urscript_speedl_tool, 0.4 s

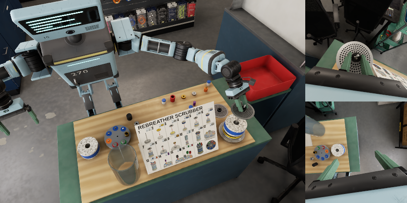R -596 710 452, 12 97 -22, -89 0 -45, 110. L 418 825 605, 36 76 -54, -83 0 -56, 27. Base. Camera 1084, -4 78 62, 100 5 0

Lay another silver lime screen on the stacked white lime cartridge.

speedl(in_tool([0.000, 0.000, 0.000, 0.00, 0.00, 0.00]), a=5) # right
rq_move(1) # right
speedl(in_tool([-0.011, 0.000, 0.012, 0.00, 0.00, 0.00]), a=5) # left
rq_move(215) # left
set_base([0.000, 0.000, 0.000])
